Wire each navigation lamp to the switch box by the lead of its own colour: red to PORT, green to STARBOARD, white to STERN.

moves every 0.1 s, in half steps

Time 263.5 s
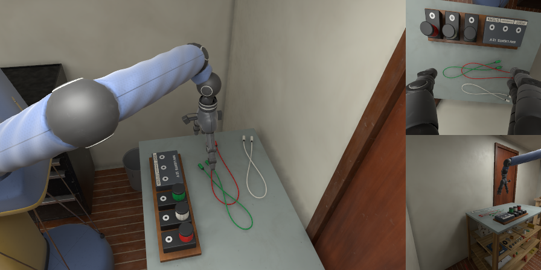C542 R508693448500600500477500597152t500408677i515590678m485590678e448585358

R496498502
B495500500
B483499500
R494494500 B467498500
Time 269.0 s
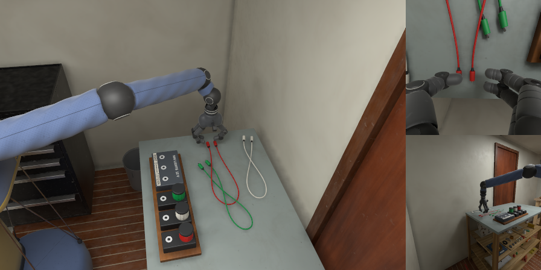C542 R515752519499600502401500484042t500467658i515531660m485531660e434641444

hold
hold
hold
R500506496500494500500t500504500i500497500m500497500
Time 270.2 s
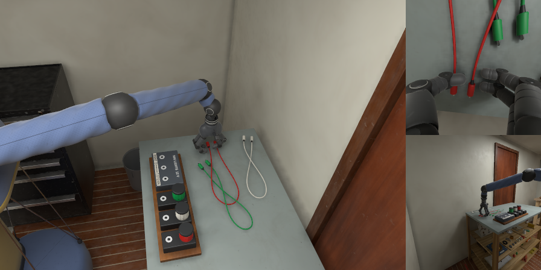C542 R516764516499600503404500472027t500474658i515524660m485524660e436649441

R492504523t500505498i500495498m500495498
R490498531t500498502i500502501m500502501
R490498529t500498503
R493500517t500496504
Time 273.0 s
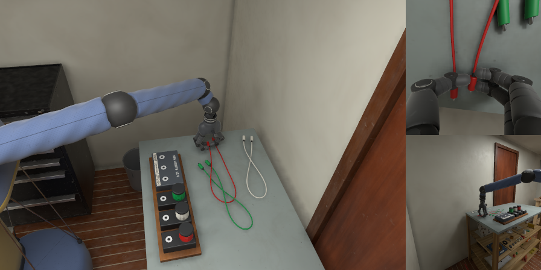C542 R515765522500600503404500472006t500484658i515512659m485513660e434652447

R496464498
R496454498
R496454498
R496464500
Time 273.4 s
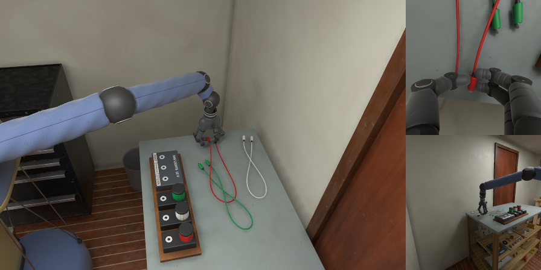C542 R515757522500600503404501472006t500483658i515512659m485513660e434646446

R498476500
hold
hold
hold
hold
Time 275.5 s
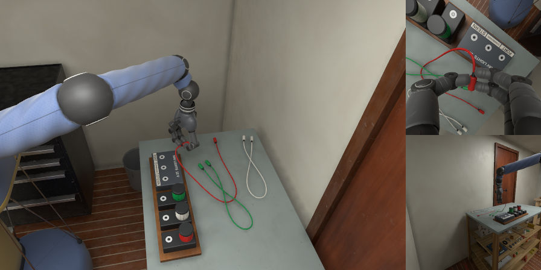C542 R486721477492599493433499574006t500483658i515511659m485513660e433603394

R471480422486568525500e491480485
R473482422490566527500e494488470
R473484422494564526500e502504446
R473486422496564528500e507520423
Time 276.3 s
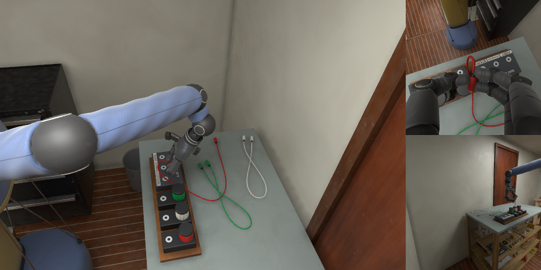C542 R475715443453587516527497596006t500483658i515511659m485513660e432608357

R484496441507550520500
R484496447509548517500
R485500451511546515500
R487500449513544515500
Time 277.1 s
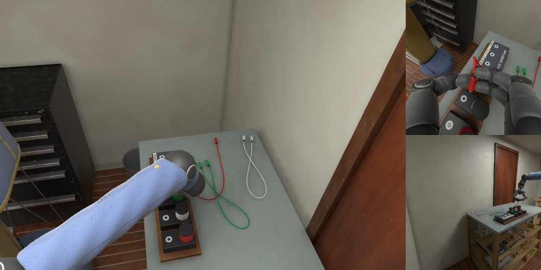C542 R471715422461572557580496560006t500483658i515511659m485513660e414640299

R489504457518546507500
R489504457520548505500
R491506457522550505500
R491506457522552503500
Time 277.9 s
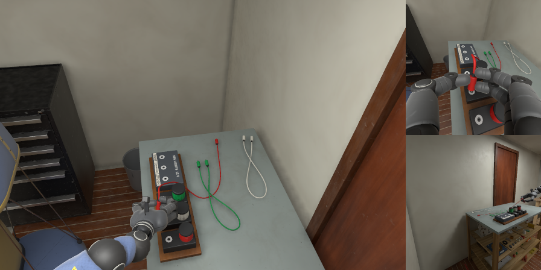C542 R469718403516547587599493485006t500483658i515511659m485513660e367665260

R494512470521554491500
R496514472521554489500
R496516476521554487500
R499518478519552485500
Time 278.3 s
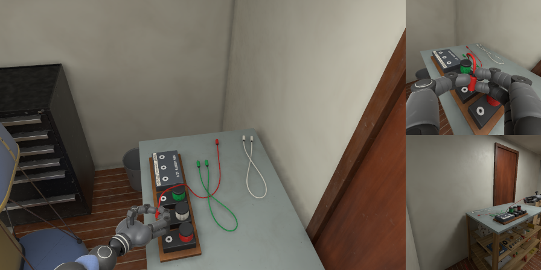C542 R470721397548534581587491452006t500483658i515511659m485513660e349667253

R501520480519550483500
R503524482519546479500
R505530482519544479500
R511540483516538477500
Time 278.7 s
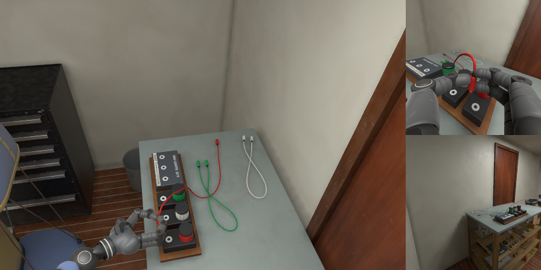C542 R471725391578514560562491422006t500483658i515511659m485513660e350670254

R517550485512530477500e586546534
R519558491507518483500
R522556499503508490500
R515546507
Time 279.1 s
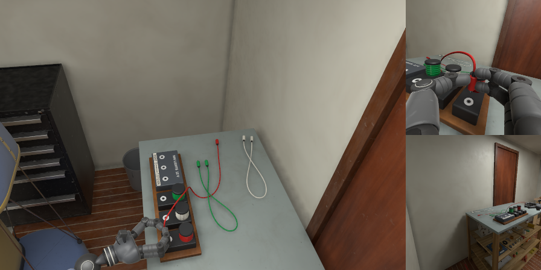C542 R476736388587501550550490414006t500483658i515511659m485513660e364678260

R509530507
R502514506
hold
hold
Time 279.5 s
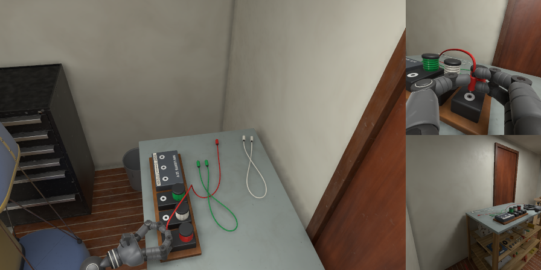C542 R477741389587501549549490414006t500483658i515511659m485513660e368681262

hold
hold
R500496502
R500496504
hold
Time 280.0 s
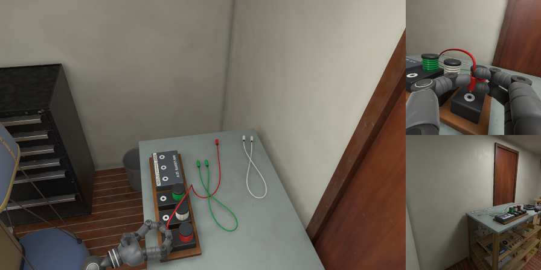C542 R478741389587501549549490413006t500483658i515511659m485513660e369681262

hold
hold
R496502502
R496508502
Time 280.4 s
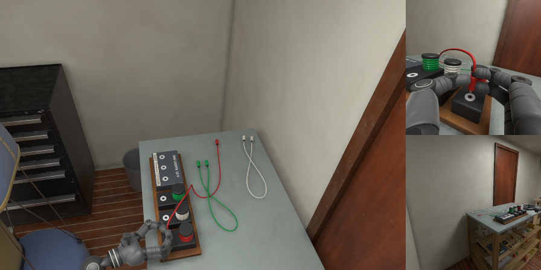C542 R478742389587501549549490413006t500483658i515511659m485513660e369681262

R496510500502500500500
R496510500
R496508500
R498504502
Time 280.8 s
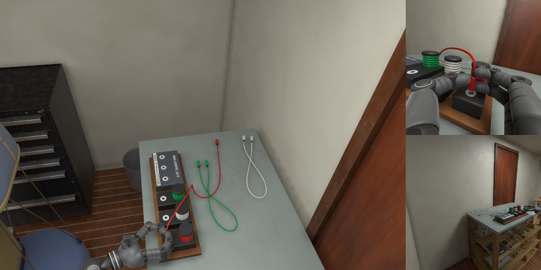C542 R477744389587500549549491413006t500483658i515511659m485513660e370682263

R500502502
R500500504
R500500504
R498502502
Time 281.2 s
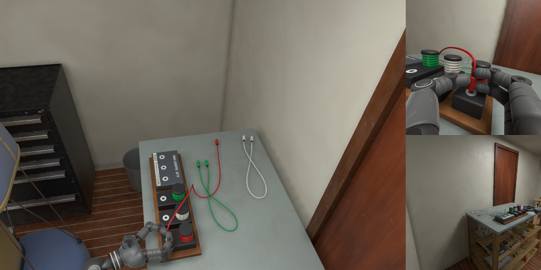C542 R478745389587500549549491413006t500483658i515511659m485513660e371683263

hold
R496502502
hold
hold
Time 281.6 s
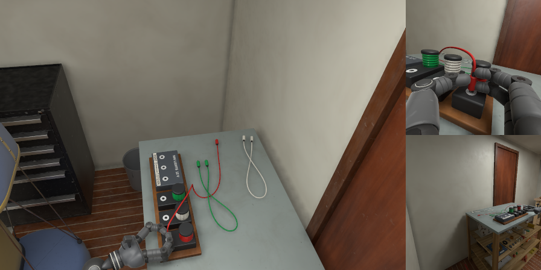C542 R478745389587500549549491413006t500484658i515511659m485513660e371683264

R498506502t500518489i500486492m500484491
R498510502t500520487i500484490m500481489
R496512502t500521487i500483490
R496514502
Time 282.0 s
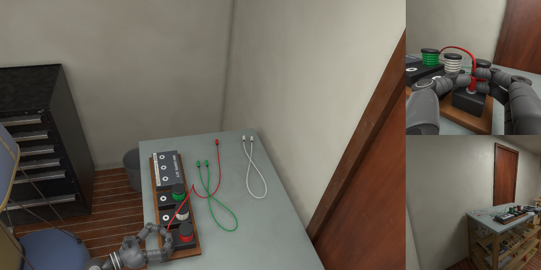C542 R478746389587500549549491413006t500484658i515511659m485514660e371684264

R498516502
R498516502
hold
hold
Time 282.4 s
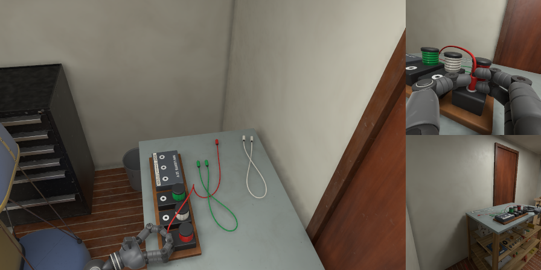C542 R478747389587500549549491413006t500485658i515512660m485514660e372684264

R498506502
R498500502
hold
hold
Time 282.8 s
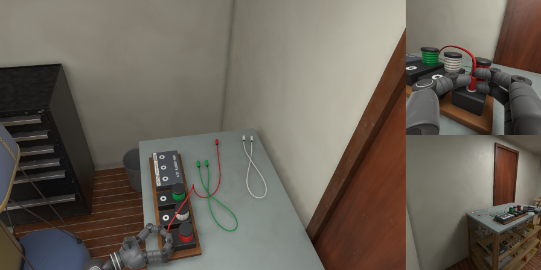C542 R478747389587500549549491413006t500485658i515512660m485514660e371684264

Rt500518488i500485491m500482490
Rt500509494i500494495m500492495
Rt500498499i500504499m500502499
R498500502t500494501i500508500m500506500
Rt500494501i500508501m500506500
Rt500495501m500506500
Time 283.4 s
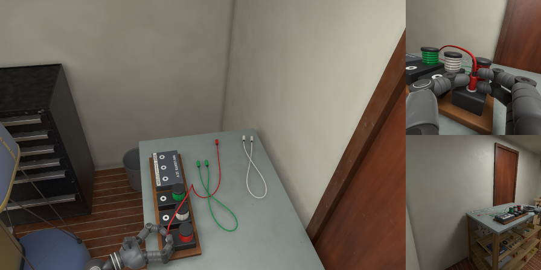C542 R478747389587500549549491413016t500480658i515518660m485518660e372684264

Rt500498501i500502501m500504501
Rm500503501
R490494497t500499500i500501500m500504501
R475486490
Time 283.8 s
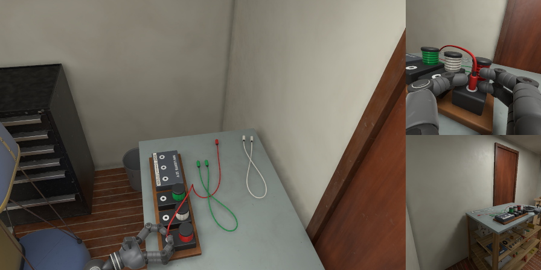C542 R477747389587500549549491413021t500478659i515520660m485522660e371684264

R463470484m500502500
R457450483500500502500m500499500
R463436490496492506500t500492500i500509500m500506500
R476432500493478513500t500490501i500510500m500508500
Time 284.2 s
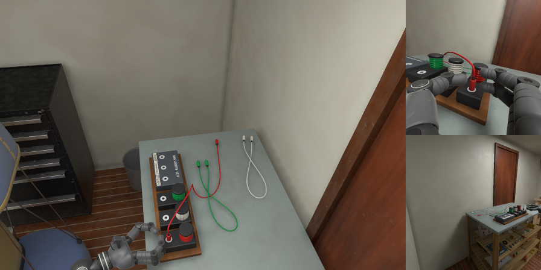C542 R470739386586503551551491414026t500475658i515523660m485524661e360678258

R487436509489468517500t500491501i500509500
R495446512487460519500t500496500
R503454514483456521500
R507460514481452519500
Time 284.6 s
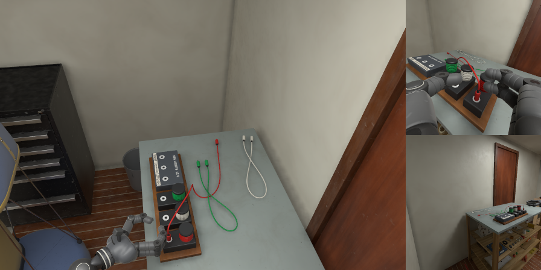C542 R468728389569518570572492431042t500467659i515531660m485532661e344669252

R509462515479448517500
R511464517479446515500
R511466521479446513500
R514468525479446511500
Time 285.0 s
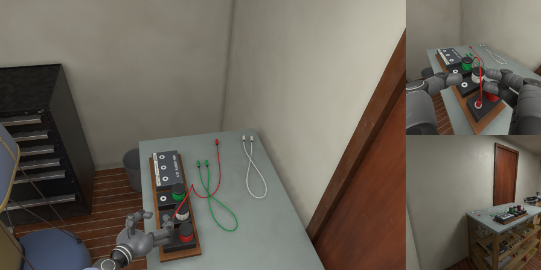C542 R469722392537535586593492463042t500467659i515532660m485532661e350667254

R516468529477446510500e605484541
R516468533476446506500
R516466535474442504500
R519468539474444502500
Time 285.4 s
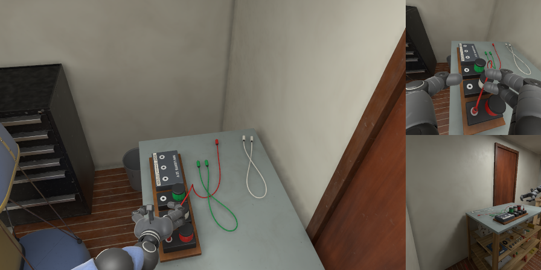C542 R472716398502549587600493502042t500467659i515532660m485532661e373663264

R519474539476448500500
R517474539478450497500e631434597
R517476539478452495500e626430608
R515478541480454493500
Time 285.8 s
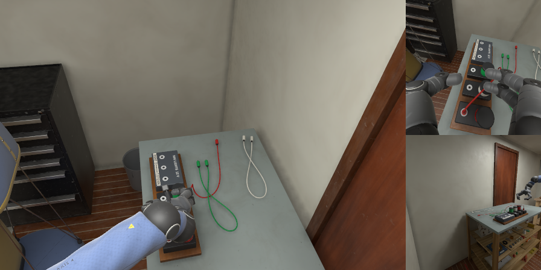C542 R475713405474562574593494537042t500467659i515532660m485532661e399652282

R515482543482454493500
R515484541481454491500
R515484541481456489500
R515486543483456489500
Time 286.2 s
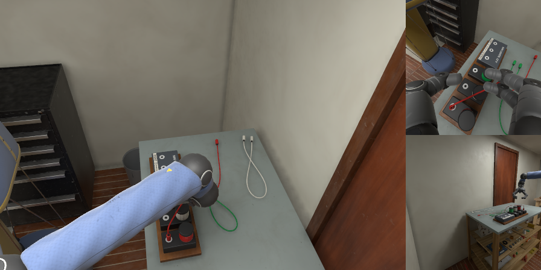C542 R478710412458572555576495565042t500467659i515532660m485532661e418636307

R515486543483456487500e566408652
R515488545485456485500e555408655
R513490547487454485500e541410658
R515492549487452483500e531414662
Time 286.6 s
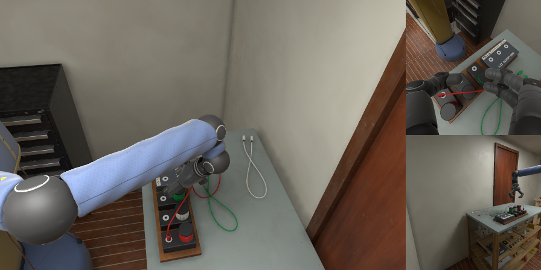C542 R482709421451581533551496586042t500467659i515532660m485532661e429617336

R518494553487450479500e523422663
R518494557488446477500e513432658
R518498561492440474500e498428654
R520502565494436472500e483428641
